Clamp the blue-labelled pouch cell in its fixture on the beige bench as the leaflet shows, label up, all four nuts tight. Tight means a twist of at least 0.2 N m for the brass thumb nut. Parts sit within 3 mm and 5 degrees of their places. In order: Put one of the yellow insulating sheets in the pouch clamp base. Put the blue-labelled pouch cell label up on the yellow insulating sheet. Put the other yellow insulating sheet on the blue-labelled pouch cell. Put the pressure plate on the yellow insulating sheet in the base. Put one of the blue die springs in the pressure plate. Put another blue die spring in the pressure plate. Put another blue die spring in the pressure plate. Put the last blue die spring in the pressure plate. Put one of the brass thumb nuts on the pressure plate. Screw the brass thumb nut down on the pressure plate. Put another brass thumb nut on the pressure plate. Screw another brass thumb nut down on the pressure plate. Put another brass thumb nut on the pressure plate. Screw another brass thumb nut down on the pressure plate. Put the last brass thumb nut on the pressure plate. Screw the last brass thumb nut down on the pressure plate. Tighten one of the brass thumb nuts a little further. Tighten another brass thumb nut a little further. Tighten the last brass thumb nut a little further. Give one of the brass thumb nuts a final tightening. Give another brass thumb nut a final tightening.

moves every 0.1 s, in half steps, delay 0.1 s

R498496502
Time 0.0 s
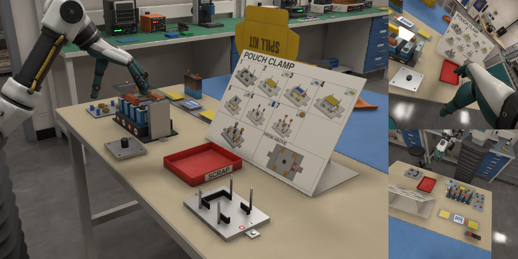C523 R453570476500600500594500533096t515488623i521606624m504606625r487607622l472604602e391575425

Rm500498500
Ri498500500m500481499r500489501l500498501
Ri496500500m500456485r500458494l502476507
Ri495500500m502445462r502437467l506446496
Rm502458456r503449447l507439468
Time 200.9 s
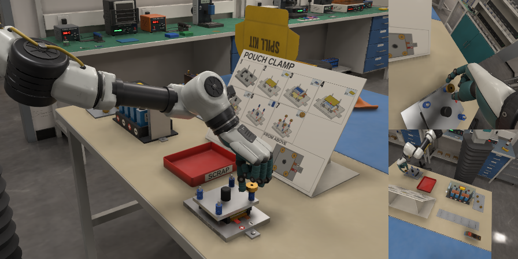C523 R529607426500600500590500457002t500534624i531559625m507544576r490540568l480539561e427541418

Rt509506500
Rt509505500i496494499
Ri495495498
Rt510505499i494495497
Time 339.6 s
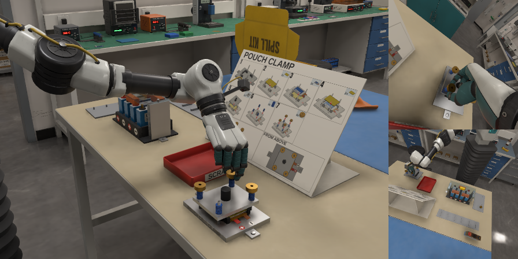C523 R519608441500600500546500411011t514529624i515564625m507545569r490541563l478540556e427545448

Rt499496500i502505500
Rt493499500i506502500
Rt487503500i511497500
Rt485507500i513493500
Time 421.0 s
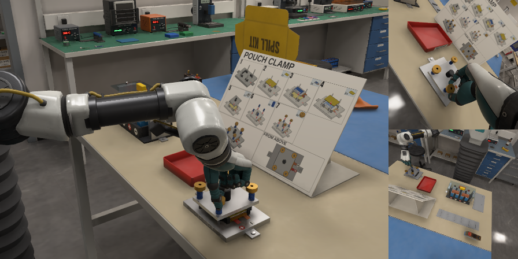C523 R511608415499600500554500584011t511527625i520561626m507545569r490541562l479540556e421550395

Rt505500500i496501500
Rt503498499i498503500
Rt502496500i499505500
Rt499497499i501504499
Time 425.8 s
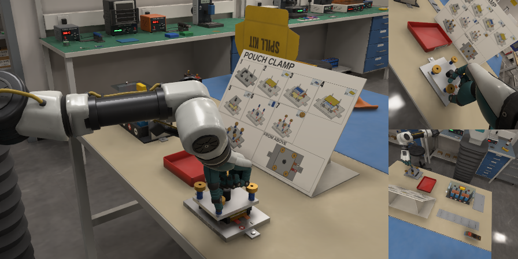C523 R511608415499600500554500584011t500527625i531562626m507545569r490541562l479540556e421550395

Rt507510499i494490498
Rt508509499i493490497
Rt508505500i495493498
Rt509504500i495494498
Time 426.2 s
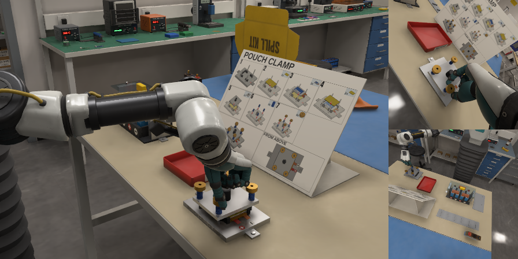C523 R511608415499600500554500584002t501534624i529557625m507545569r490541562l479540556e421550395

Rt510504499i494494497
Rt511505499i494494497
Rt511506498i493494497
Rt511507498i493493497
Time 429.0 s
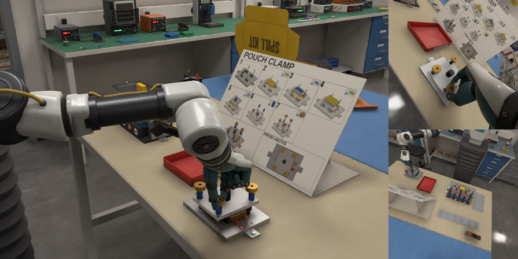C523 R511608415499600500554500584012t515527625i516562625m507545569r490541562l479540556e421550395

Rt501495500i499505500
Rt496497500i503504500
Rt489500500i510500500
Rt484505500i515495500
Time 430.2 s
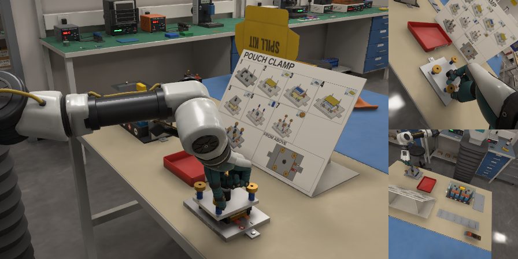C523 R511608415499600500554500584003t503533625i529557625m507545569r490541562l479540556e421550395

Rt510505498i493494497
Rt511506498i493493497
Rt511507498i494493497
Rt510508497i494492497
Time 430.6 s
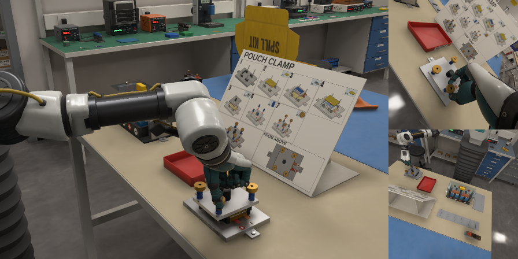C523 R511608415499600500554500584009t508529625i523561626m507545569r490541562l479540556e421550395

Rt509510497
Rt505500500i497501500
Rt503498500i499503500
Rt502495500i499505500
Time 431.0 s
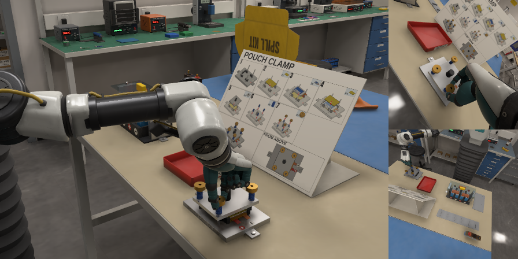C523 R511608415499600500554500584013t516526625i515563626m507545569r490541562l479540556e421550395

R496496502t499496500i501504500
Rt492498500i507502500
Rt485503500i513497500
Rt484508500i515493500
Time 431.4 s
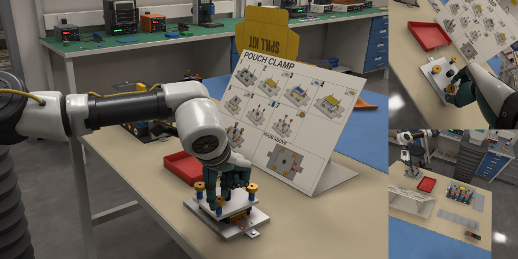C523 R511608415499600500554500584019t512522625i519567626m507545569r490541562l479540556e421550395

Rt490509500i510492500
Rt498509499i502491499
Rt505510499i495490498
Rt508510499i493490497
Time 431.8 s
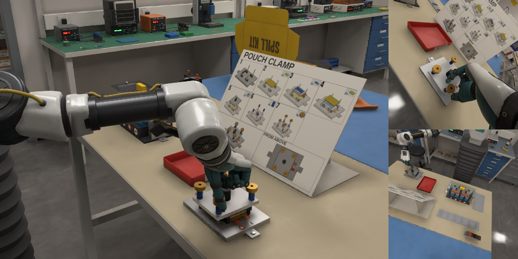C523 R511608415499600500554500584004t500532625i531557625m507545569r490541562l479540556e421550395

Rt509505500i495493498
Ri495494498
Rt510504499i495494497
Rt510505499i494494497
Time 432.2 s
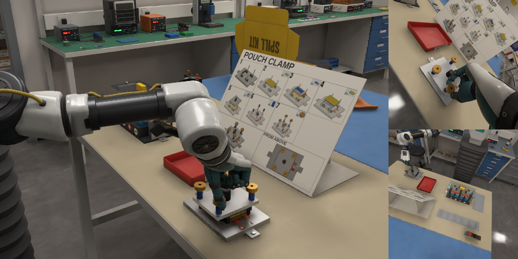C523 R511608415499600500554500584004t503532625i528558626m507545569r490541562l479540556e421550395

Rt510506498i493494497
Rt511507498i493493497
Rt511508498i494493497
Rt510509497i495492497
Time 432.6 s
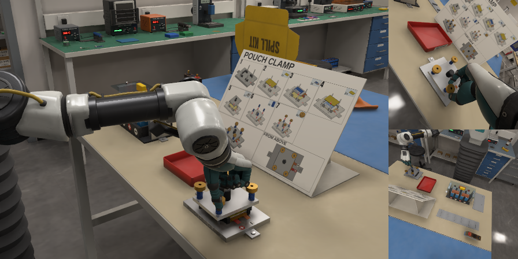C523 R511608415499600500554500584010t510528625i520561626m507545569r490541562l479540556e421550395

Rt508510497
Rt504499500i498502500
Rt503496500i499505500
Rt501495500
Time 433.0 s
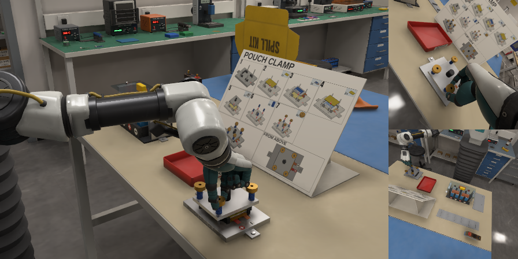C523 R511608415499600500554500584013t515526625i515563625m507545569r490541562l479540556e421550395

Rt495497500i504503500
Rt488501500i511499500
Rt484506500i515495500
Rt486508500i513493500
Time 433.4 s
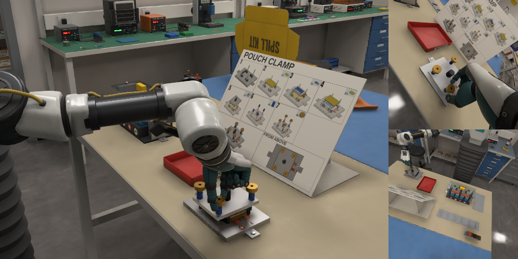C523 R511608415499600500554500584017t508523625i523566626m507545569r490541562l479540556e421550395

Rt494509499i505492499
Rt503510499i498490498
Rt509511499i494489498
Rt509506500i494492498
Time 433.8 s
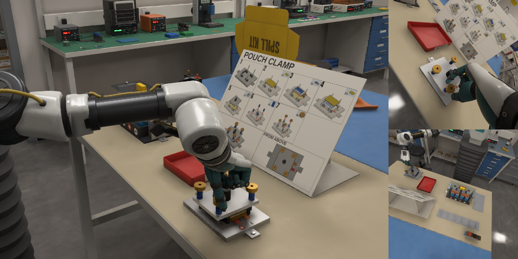C523 R511608415499600500554500584003t500533624i531557625m507545569r490541562l479540556e421550395

hold
Rt509504499i494494497
Rt510505499i494494497
Rt511505499i493494497
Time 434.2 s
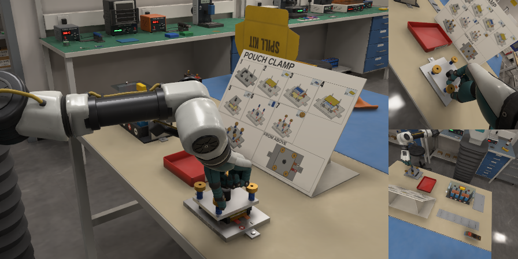C523 R511608415499600500554500584004t503532625i527558626m507545569r490541562l479540556e421550395

Rt511506498i493494497
Rt512507498i494493497
Rt512508497i495492497
hold
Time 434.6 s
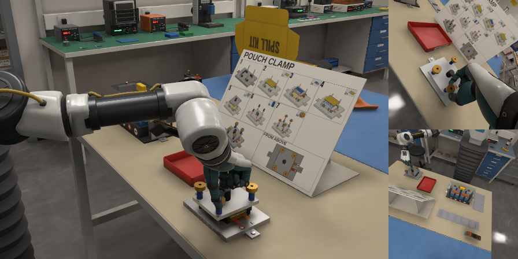C523 R511608415499600500554500584010t510528625i519562626m507545569r490541562l479540556e421550395

Rt506509498
Rt505504499i499497499
Rt504498500i498504500
Rt504496500i498506500
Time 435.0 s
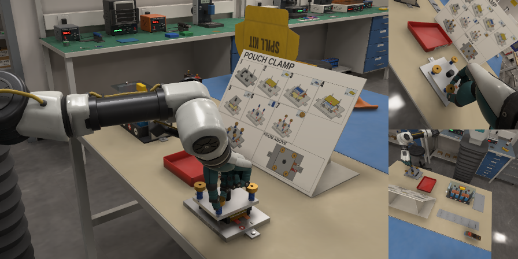C523 R511608415499600500554500584012t513526624i516562625m507545569r490541562l479540556e421550395

Rt503496500
Rt501497500
Rt500499500i501501500
Rt499500500
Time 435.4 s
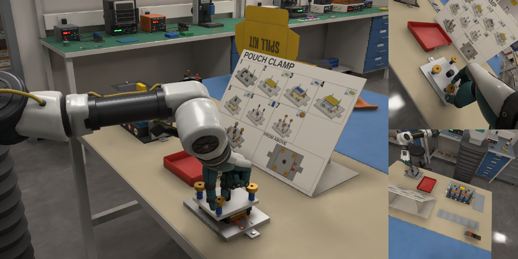C523 R511608415499600500554500584019t516523624i515568625m507545570r490541562l479540556e421550395

Rt500501500i500501500
Rt499501500m499500502r500500502l500500502
Rt499502500i500502500
Rt499498500i500505500
Rt499497500i500505500m500500502r500500502l500499501
hold
Rr500499501l500499501
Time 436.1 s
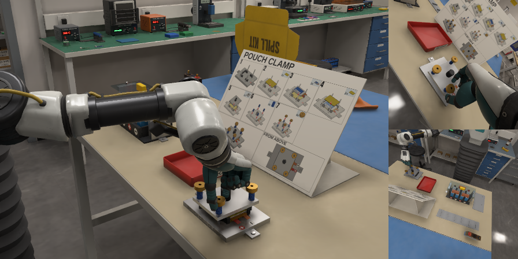C523 R511608415499600500554500584024t515520624i515574625m506545573r490541565l479539559e421550395

Rt500499500m500499501r500499501
R498478502500500498500l500500501
R500456504500502498500m500499501
R526448520500512498500
R558460541502522500500
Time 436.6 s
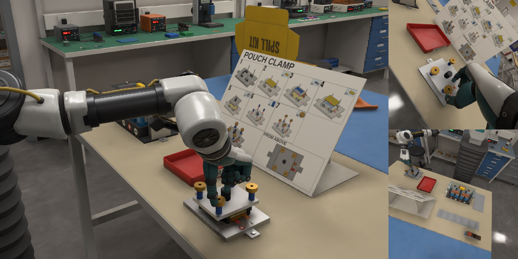C523 R512603415500600500555500583024t515520624i515574625m506544574r490540566l478539560e422548395

R574486552502528500500
R572516552500526500500
R549534540498520500500
R522538522
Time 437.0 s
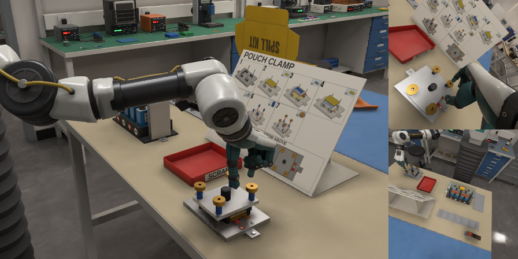C523 R527602425500600501570499572024t515520624i515574625m506544574r490540566l478539560e433546416

R502530506
hold
hold
hold
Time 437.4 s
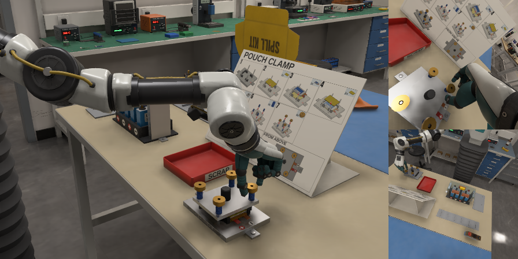C523 R529608427500600501571500570024t515520624i515574625m506544574r490540566l478539560e436545420

hold
hold
hold
R492494501
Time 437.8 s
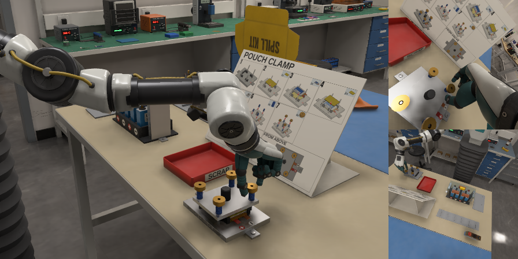C523 R529608427500600500571500570024t515520624i515574625m506544574r490540566l478539560e436545420

hold
R492494501
hold
hold
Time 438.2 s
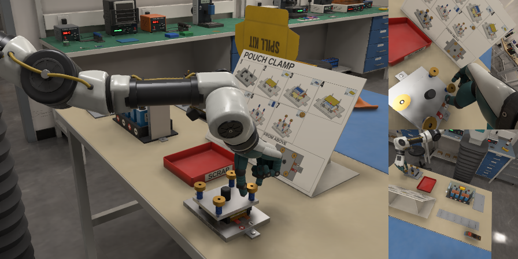C523 R528608427500600500571500570024t515520624i515574625m506544574r490540566l478539560e435546419

Rt500505500i500495500
hold
Rt500505500i500495500
Rt500504500i500495500
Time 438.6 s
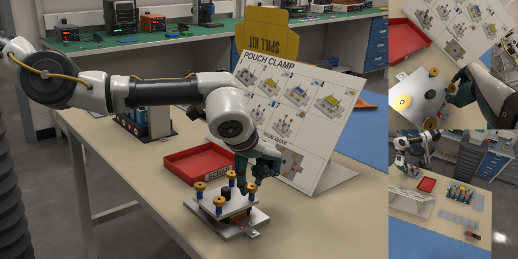C523 R528608427500600500571500570017t515524624i515569625m506544574r490540566l478539560e435546419

Rt500504500i500495500
Rt500504500i500495500
Rt500504500i500494500
Rt500501500i500498500
Rt500505499i500494498m500500499r500500499l500500499
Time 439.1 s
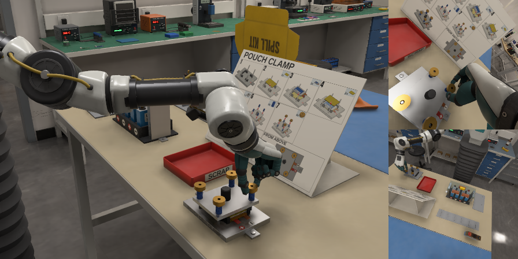C523 R528608427500600500571500570011t515528625i515565626m506544574r490540566l478539560e435546419

Rt500509498i501491497m500500497r500500497l501500497
hold
Rt501510498i502490498m500500497r500500497l501501497
Rm500500497r500500497l501500498
Rm500500497l500500498
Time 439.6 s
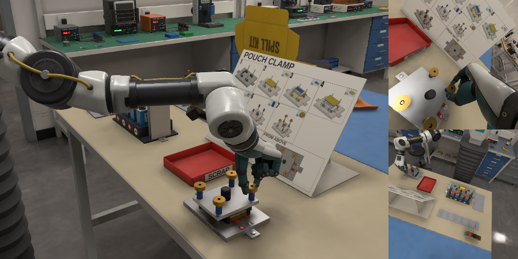C523 R529608427500600500571500570010t515529625i516564626m506544570r491540562l479540556e435546419

Ri501490497m500500497r500500497l500500498
Rt501508498i501492498m500500501r500500501l500500501
Rt500499500i500501500m500500503r500500503l500500502
Rt500495500i501505500m500500504r500500504l501500503
Rt496496500i504504500m500500504r500500503l501500503
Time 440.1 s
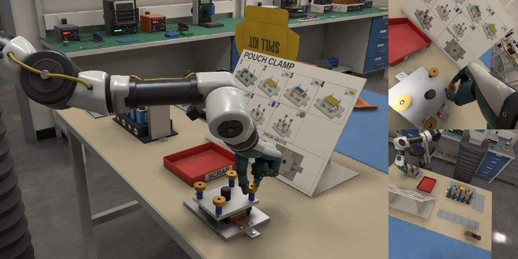C523 R528608427500600500571500570012t515528625i516566626m507544570r491540563l479540556e435546419

Rt490499500i510500500r500500503
Rt485505500i513495500m500501503l500500502
Rt486508500i512493500r500500502
Rt494509500i506493500l500500502
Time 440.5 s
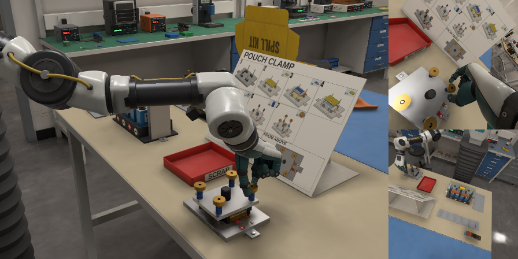C523 R528608427500600500571500570012t503527625i528565626m507544574r491540566l479539559e435546419

Rt503510500i499491499m500500501r500500501
Rt508511499i494489498r500500501
Rt510507500m500500501
Ri495494498
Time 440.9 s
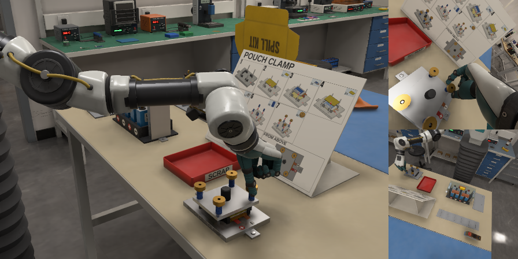C523 R528608427500600500571500570001t501535625i529557626m507544575r491540567l479539561e435546419

Rt509505499m500500501r500500501
Rt510506498i495495497
Rt511506498i494495497l500500501
Rt512507498i493495497
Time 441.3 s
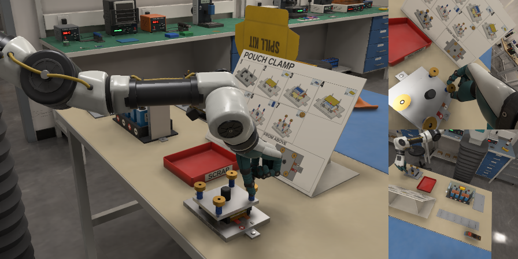C523 R528608427500600500571500570005t504532625i526559626m507544576r491540568l479539561e435546419

R494494500t512508498i493494498
Rt512509498i494493498
hold
Rt506510497
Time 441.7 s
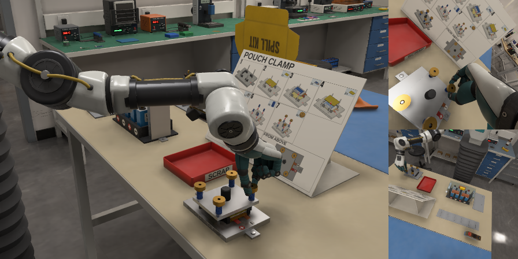C523 R528608427500600500571500570010t511529625i517564626m506544576r491540568l479539562e435546419

Rt505506498i499495498
Rt504499499i498502499m500500501
Rt504495500i498505500
hold
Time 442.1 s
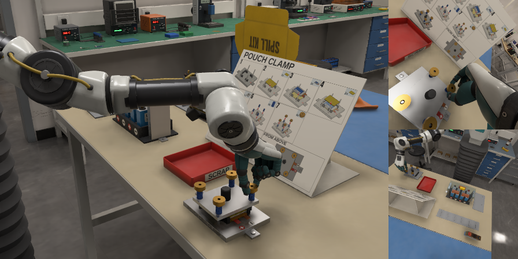C523 R528608427500600500571500570012t515528625i515566626m507544577r491540568l479539562e435546419

Ri500503500
Rt500499500i501501500
Rt499500500
Rt499500500i499500500
Ri499500500m500499498r500500499l500500499
